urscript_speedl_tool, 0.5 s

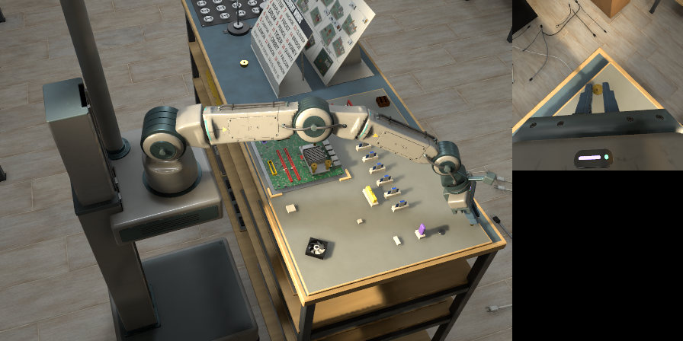R 591 1203 885, 52 83 -22, -38 0 -92, 16. Base. Camera 1257, 0 75 66, 100 1 0

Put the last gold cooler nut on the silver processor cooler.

speedl(in_tool([-0.139, -0.139, -0.129, 0.00, 0.00, 0.00]), a=5)
rq_move(232)
set_base([0.000, 0.000, 0.000])
